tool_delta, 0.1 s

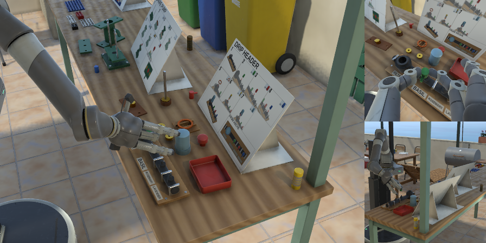R -121 810 1012, 48 62 63, 81 -4 -58, 13, tips 0 -20 175, 30 94 176, 0 16 177, -30 96 176. Base. Camera 942, -1 60 80, 100 1 0

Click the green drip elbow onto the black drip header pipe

R479516504498500500487t500518492i500500500m500471487r500500500 B500500500
